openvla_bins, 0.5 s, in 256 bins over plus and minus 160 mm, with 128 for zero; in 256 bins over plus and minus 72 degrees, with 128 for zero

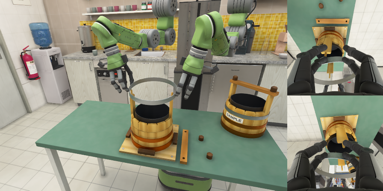R -80 -39 724, 31 89 33, 29 -42 86, 40, tips 19 -28 146, 18 28 147, -18 27 146, -18 -30 147. L 159 -16 656, -22 85 48, -28 41 -86, 40, tips 18 28 147, 18 -28 147, -18 -29 146, -18 28 146. Base. Camera 1370, -4 -90 -43

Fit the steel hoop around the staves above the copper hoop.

120 126 133 128 127 127 80 128 128 128 128 128 128 128 128 128 128 130 128 121 125 134 128 127 128 81 128 128 128 128 128 128 128 128 128 128 128 128 128 128 128
